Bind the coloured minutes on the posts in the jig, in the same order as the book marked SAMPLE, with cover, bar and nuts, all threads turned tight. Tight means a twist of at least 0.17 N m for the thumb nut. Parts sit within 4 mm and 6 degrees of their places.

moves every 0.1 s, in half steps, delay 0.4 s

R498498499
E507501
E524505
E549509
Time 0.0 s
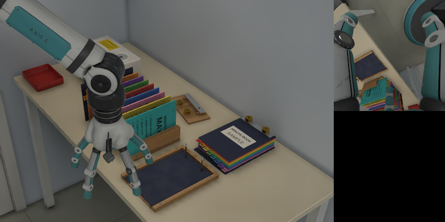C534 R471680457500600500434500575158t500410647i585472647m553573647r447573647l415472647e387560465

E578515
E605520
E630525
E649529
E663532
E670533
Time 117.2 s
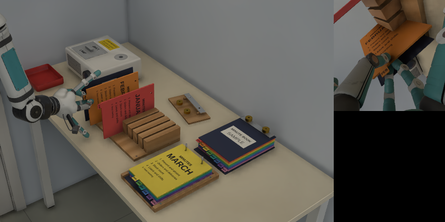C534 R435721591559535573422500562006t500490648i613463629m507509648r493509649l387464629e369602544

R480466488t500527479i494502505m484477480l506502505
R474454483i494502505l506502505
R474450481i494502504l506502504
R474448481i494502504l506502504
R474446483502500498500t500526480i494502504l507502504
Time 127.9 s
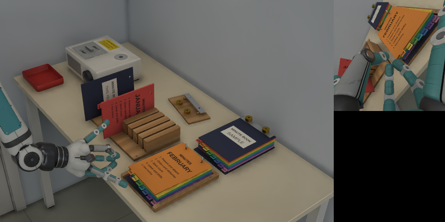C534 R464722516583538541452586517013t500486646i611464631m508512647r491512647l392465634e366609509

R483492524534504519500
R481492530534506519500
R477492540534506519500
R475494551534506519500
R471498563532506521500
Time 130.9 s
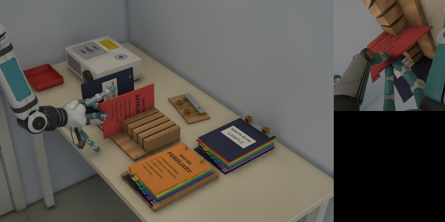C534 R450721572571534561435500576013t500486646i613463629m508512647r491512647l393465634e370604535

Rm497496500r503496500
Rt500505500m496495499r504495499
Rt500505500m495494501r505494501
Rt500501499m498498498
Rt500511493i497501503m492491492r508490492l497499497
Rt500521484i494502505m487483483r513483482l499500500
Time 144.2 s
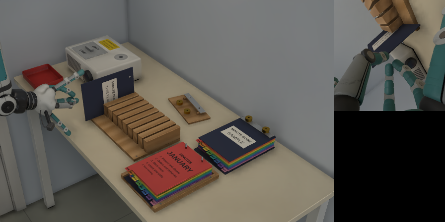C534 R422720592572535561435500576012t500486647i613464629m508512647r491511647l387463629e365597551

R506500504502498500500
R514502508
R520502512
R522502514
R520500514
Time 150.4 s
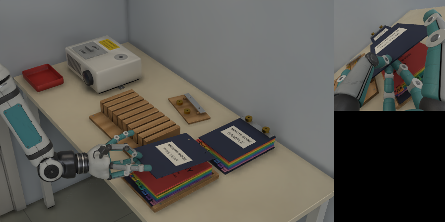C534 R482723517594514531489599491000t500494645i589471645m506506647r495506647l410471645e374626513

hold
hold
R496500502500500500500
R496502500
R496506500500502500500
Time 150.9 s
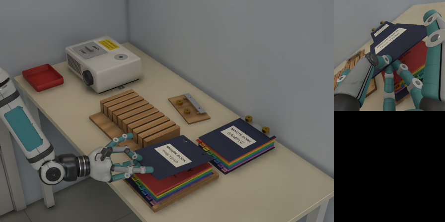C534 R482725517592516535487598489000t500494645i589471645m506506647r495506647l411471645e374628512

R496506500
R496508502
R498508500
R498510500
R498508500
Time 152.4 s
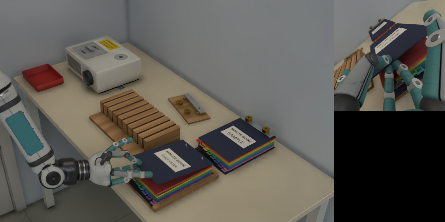C534 R481729517592517534486598489000t500494645i589471645m506506647r495506647l411471645e374631512

R498498500494500508500
R498498500492500508500
R498498500492500510500
R496500502492500510500
R498500502492500510500
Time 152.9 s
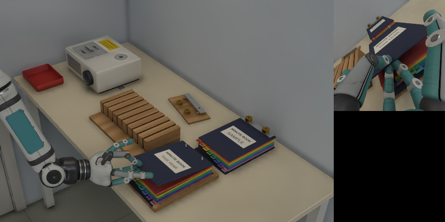C534 R481730517592521534483598486000t500494645i589471645m506506647r495506647l411471645e374630512

R498498500494500508500
hold
R498498500498500502500
hold
hold
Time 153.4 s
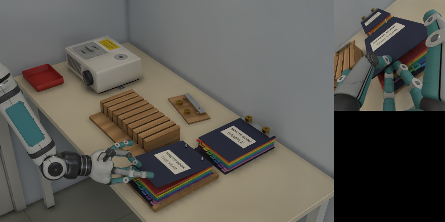C534 R481731517589531532474594479000t500495644i589471645m505507647r494506648l411471645e374625514

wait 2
Rt500514491m492487491r510489491
Rt500501500m500499500r500499500
Rt500499500m500501500r500501500
Rm500500499r500500499
Rt500500499m500500499r500500499
Rt500499499i502499499m501500499r500500499l498499499
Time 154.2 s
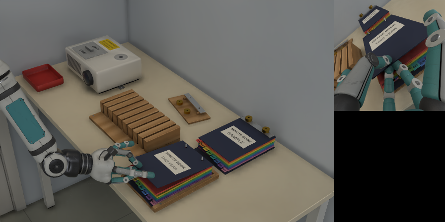C534 R481732517589534531472593478000t500494645i589471645m505508648r494507648l411471645e373624514

Rt500495500i503499499m503503499r498503499l497499499
Rt500495500
Rr497504500
Rt500500499r497505500
R492500498t500502500r497505501
R482500492r497506502
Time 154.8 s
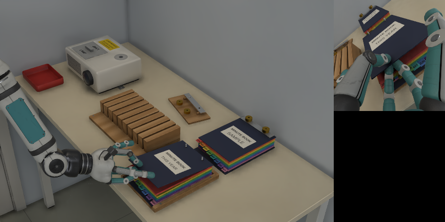C534 R482731517589534531472593478007t500490645i591470644m508511647r493509647l409470644e373624514

R476492485r496506503
R474478481r498502502
R474462481r500500501
R472448481i504499498r501498500l496499498
R476432485t500498501i511497493m499499500r502498499l488496493
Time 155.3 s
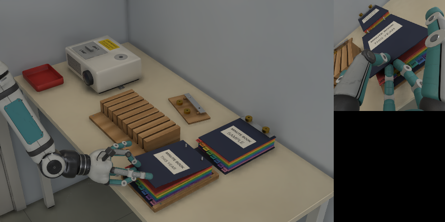C534 R479732516589534531472593478012t500489645i592470644m509513647r490513647l408470644e373624513

R486420492t500497501i512496492r502498498l485495490
R498416500i511496492l486495490
R506420506t500498501i511496491r501499499l490497492
R508434508i509497493l493498494
R506448506i507498494m500500499
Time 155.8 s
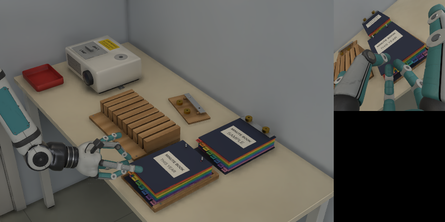C534 R473719511589534531472593478013t500489645i598468641m509512647r490513648l402468640e368612511

R504466504
R500482502
Rl499500499
hold
hold
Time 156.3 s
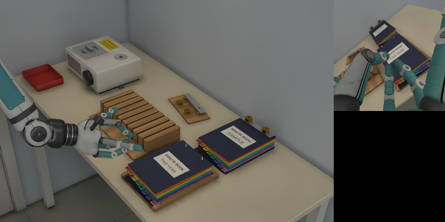C534 R475701512589534531472593478013t500486646i612464630m508511647r491512647l388464630e362599514

Rt500496502m502503502r498503502
Rt500478507m513518507r488517507
Rt500451507m529540507r472539507
Rt500437500m538553500r462552500
Rt500447494m530542496r470542496
Rt500468492m520528492r479529492
hold
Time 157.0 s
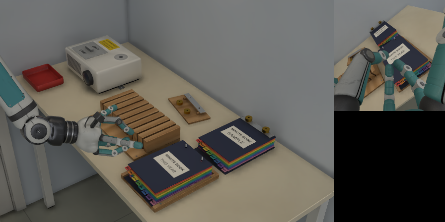C534 R475700513589534531472593478016t500484648i613463629m509513647r490513648l387464629e362598514

hold
Rm502503499
hold
hold
R502496520498492498500t500508500m498497500r502497500
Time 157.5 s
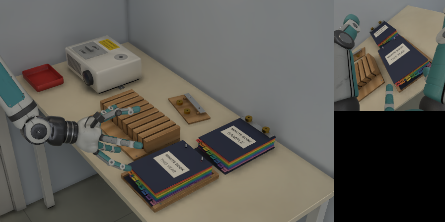C534 R475700513589534531472593478158t500411647i613463629m551570648r449570648l387464629e362598514

R505494540492484498500t500512500m496494500r504494500
R507492562488476496500t500512500m494492500r506492500
R506492578484468494500t500509500m494491499r506492499
R504494592482462494500t500506500m494491499r506492499
R500494598480460494500t500505500m494491500r506492500
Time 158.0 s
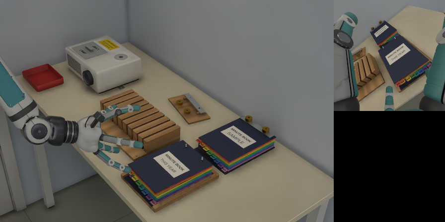C534 R476700514588534533473593477158t500412647i613463629m552572647r448572647l387464629e362598514

R494494602478458492500t500504500m494492500r506491500
R490496602478456492500t500505500m494491500r507491500
R486500600478454492500t500506500m493491500r507491500
R482502600478454490500t500507500m493491500r507491500
R476502600476452489500t500508500m493490500r507491500
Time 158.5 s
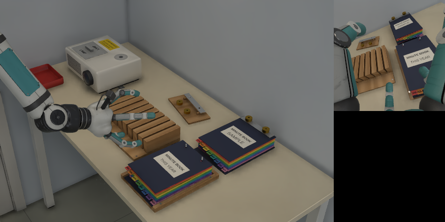C534 R477699536577536553488589456130t500427647i613463629m543559646r457559647l387464629e365599520

R470504597476450489500t500508500m493490500r507490500
R466508593474450489500t500508500m493490500r507490500
R464510591474448487500t500508500m493490497r507490497
R462510587472448487500t500509500m493490493r507490493
R460514579472448487500t500510500m493491490r507491490
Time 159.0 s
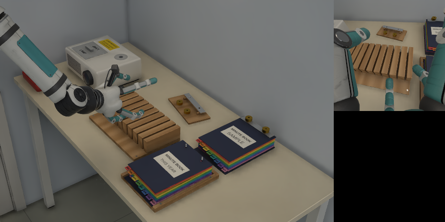C534 R473700564553544572518577439102t500436647i613463629m533546647r467546647l387464629e367601529

R458514571472448485500t500510499m494492489r506491489
R459514565472448485500t500511495m494492492r506492492
R461512559472448485500t500511491m494492496r506492496
R463514553472448485500t500511488m498497498r502497498
R467514547470450485500t500511490m498497499r502497499
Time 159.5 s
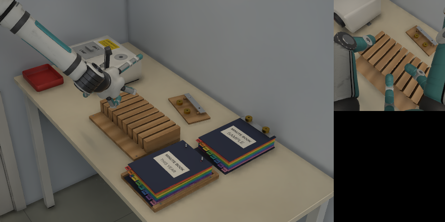C534 R463704589522559577556557440068t500450647i613463629m522530640r478531641l387464629e369603540

R469512541470450485500t500510495m498498500r502497500
R473510535468450483500t500508498
R477508532468450481500t500498502m499499499r501498499l500500501
R483504530468452481500t500502498i496501504m496494496r504494496l502500502
R489500528468452483500t500496499i501500500m500499500r500499500l500500501
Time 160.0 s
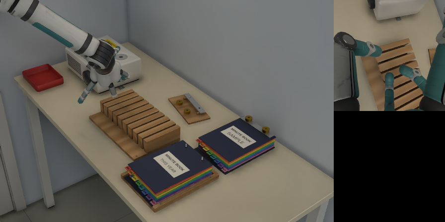C534 R452709604497577563587533463042t500467635i613463629m516522632r484522633l387464629e370605552

R495496526468452481500t500501499r500501501
R499492524468454479500t500504500i501500499
R504488522468458481500t500508497i499500501m497497498r503497498l502501502
R508484520470462481500t500501500i501499499m500501500r499501500l500500499
R510484516476470483500t500501500m499500500r500499500l500500499
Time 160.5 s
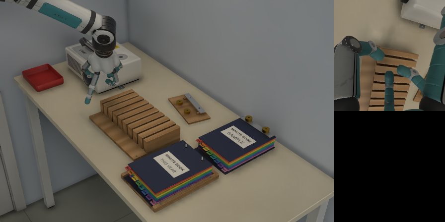C534 R447712612488593534599512501031t500472632i612464630m513517631r487517631l388464630e368607564

R506484512482478488500m502502501r498502501
Rt500500501i501500499m501501501l499499499
R500496500498496498500t500500501l500500501
hold
Rl500500501
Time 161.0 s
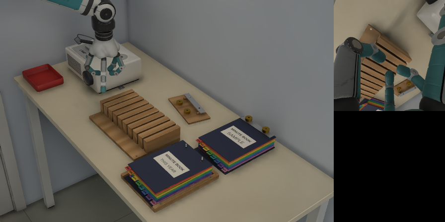C534 R449709617498600504593501536030t500476632i612463630m513518632r487518632l389464630e365608574

hold
Ri502499498 B504497500
Rl499500499 B510493500
B518488500
Ri501500499 B525483500
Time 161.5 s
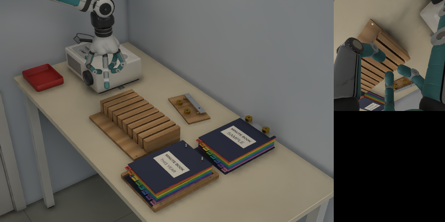C534 R450708617500600500591500542032t500476633i611464631m514519632r486519632l387463629e364608576

B532478500
B537475500
B541472499
B544469499
Ri502499498 B546467500
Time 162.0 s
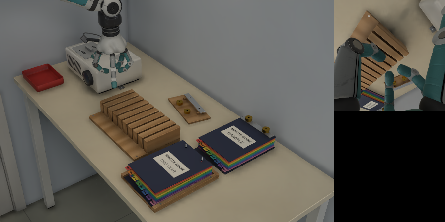C534 R456708618500600500591500541032t500476633i613463629m514519632r486519632l389464631e372609577

B548467500
B548468500
Ri501500499 B547468500
B544469500
B541472499
